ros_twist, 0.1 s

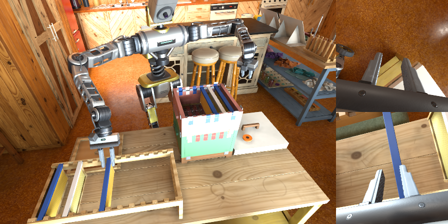R 548 -507 184, 51 -19 -84, -34 -94 0, 29. L 350 444 246, -12 33 -94, 94 35 1, 36. Base. Camera 1100 -482 821, -71 34 -62, 46 89 -4

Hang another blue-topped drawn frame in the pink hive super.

right_twist: {linear: {x: 0.001, y: -0.021, z: -0.007}, angular: {x: 0.00, y: 0.00, z: 0.00}}
right_gripper: {position: 0.029}
left_twist: {linear: {x: 0.000, y: 0.000, z: 0.000}, angular: {x: 0.00, y: 0.00, z: 0.00}}
left_gripper: {position: 0.036}
cmd_vel: {linear: {x: 0.000, y: 0.000}, angular: {z: 0.00}}
